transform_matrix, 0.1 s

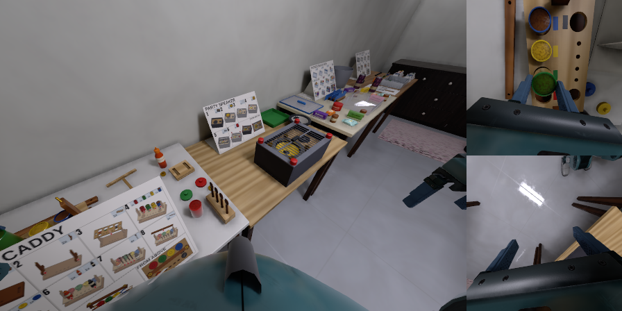R 325 -462 283, 0 0 -100, 0 100 0, 110. L 254 694 135, 11 -17 -98, -82 -58 1, 47. Base. Camera 113 3 606, 74 3 -67, 4 -100 0
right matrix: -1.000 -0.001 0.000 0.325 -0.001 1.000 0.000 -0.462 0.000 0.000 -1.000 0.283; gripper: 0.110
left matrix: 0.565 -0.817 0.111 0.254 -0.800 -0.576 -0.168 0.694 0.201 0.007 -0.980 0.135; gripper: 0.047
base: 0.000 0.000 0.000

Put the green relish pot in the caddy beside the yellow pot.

left matrix: 0.566 -0.817 0.111 0.253 -0.800 -0.577 -0.166 0.695 0.200 0.005 -0.980 0.122; gripper: 0.037
